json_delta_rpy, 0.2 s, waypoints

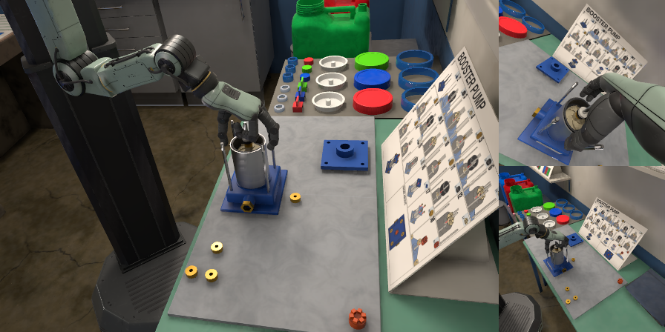R 418 283 978, 0 0 -100, 66 75 0, 99, tips 19 -3 149, 31 115 150, 8 115 150, -13 49 78. Base. Camera 1186 -53 1548, -73 31 -61, 48 87 -13

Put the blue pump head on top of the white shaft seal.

{"arm": {"position": {"x": -0.5, "y": -0.3, "z": 50.8}, "rotation": {"roll": -0.1, "pitch": 0.1, "yaw": 0.0}, "grip": 0.87, "thumb": {"thumb_x": 0.1, "thumb_y": 0.1, "thumb_z": 0.0}, "index": {"index_x": -0.1, "index_y": -0.1, "index_z": 0.0}, "middle": {"middle_x": -0.1, "middle_y": 1.1, "middle_z": 0.0}, "ring": {"ring_x": -0.5, "ring_y": -0.5, "ring_z": 0.9}}}
